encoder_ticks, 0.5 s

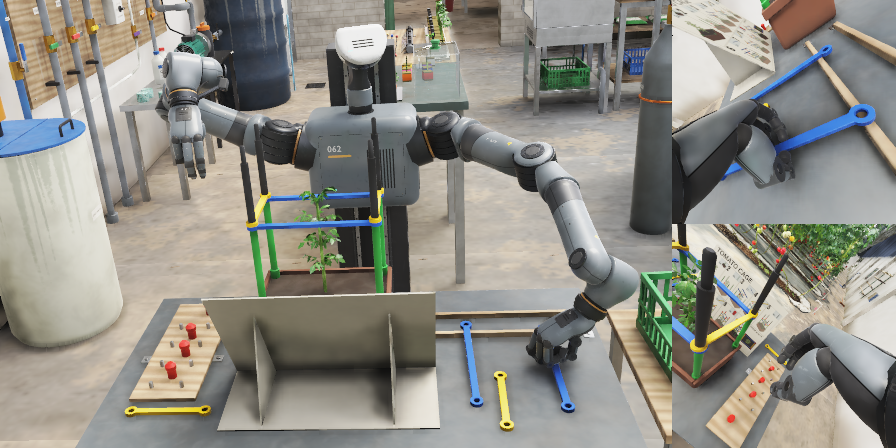R joints 91 121 -52 127 115 -78 27, 436 -330 396, -1 0 -100, 99 16 -1, 30, tips 17 24 124, 26 70 124, 6 70 125, -13 40 67. L joints 73 60 -88 44 143 -75 -90, 623 399 7, -6 0 -100, -23 97 1, 5, tips 17 -30 108, 25 -60 109, 6 -44 75, -13 -41 67. Torso joints 455. Base. Camera 1913 137 910, -91 -11 -40, -9 99 -8
3080,3423,1455,3497,3359,1166,2353,30,17,24,124,26,70,124,6,70,125,-13,40,67,2875,2731,1052,2546,3680,1194,1028,5,17,-30,108,25,-60,109,6,-44,75,-13,-41,67,455,0,0,2048

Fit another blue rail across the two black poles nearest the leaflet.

3080,3423,1455,3497,3359,1166,2353,30,17,24,124,26,70,124,6,70,125,-13,40,66,2877,2733,1052,2549,3680,1194,1030,0,19,-40,103,24,-49,104,6,-44,72,-13,-41,64,455,0,0,2048
